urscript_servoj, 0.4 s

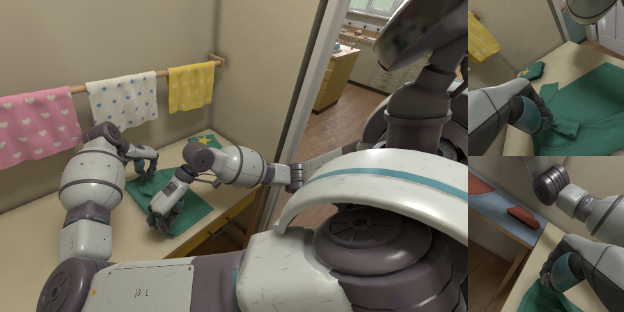R joints 51 17 -50 111 56 -74 -24, 518 173 870, 1 15 -99, 6 99 15, 0, tips 21 50 153, 29 62 154, 5 61 155. L joints 70 29 -48 80 81 -78 -55, 756 80 864, -1 0 -100, -3 100 0, 0, tips 20 -51 153, 31 -62 155, 6 -63 154. Torso joints 494. Base. Camera 116 413 1526, 46 -64 -61, -75 -65 12
servoj([0.8980, 0.2922, -0.8738, 1.9429, 0.9803, -1.2869, -0.4244]) # right
rq_move(255) # right
set_thumb([0.021, 0.050, 0.153]) # right
set_index([0.029, 0.062, 0.154]) # right
set_middle([0.005, 0.061, 0.155]) # right
servoj([1.2195, 0.5008, -0.8296, 1.3916, 1.4201, -1.3617, -0.9600]) # left
rq_move(255) # left
set_thumb([0.020, -0.051, 0.153]) # left
set_index([0.031, -0.062, 0.155]) # left
set_middle([0.006, -0.063, 0.154]) # left
set_torso([0.494])
set_base([0.000, 0.000, 0.0000])

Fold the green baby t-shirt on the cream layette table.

servoj([0.8636, 0.3240, -0.8436, 1.9569, 1.0302, -1.2354, -0.4764]) # right
set_thumb([0.026, 0.086, 0.135]) # right
set_index([0.029, 0.039, 0.142]) # right
set_middle([0.007, 0.047, 0.147]) # right
servoj([1.2486, 0.4787, -0.8689, 1.3885, 1.3794, -1.3941, -0.9429]) # left
set_thumb([0.026, -0.090, 0.134]) # left
set_index([0.028, -0.035, 0.142]) # left
set_middle([0.007, -0.052, 0.148]) # left
